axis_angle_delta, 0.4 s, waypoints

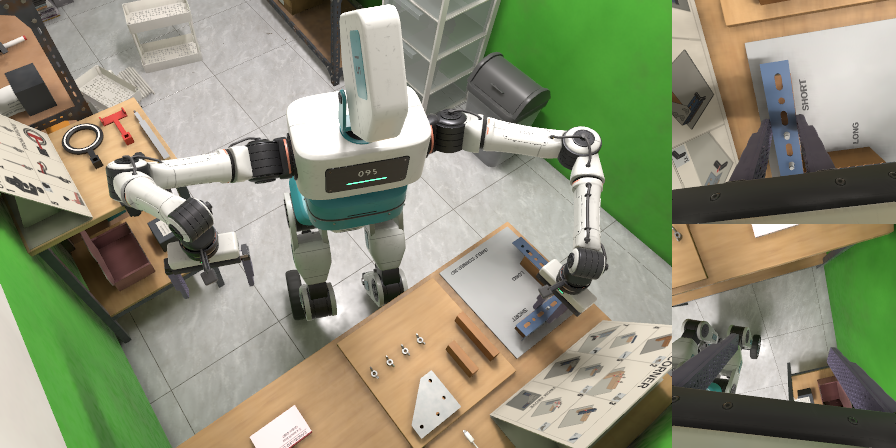R 349 -380 296, 0 0 -100, 0 -100 0, 128. L 481 402 67, 0 0 -100, -92 -39 0, 35. Base. Camera 880 -246 1312, -52 12 -84, 22 98 1

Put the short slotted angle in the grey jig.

right position: 0.0 0.0 -0.1
left position: 0.0 0.0 0.0; gripper: 5.0
base: 0.0 0.0 0.0
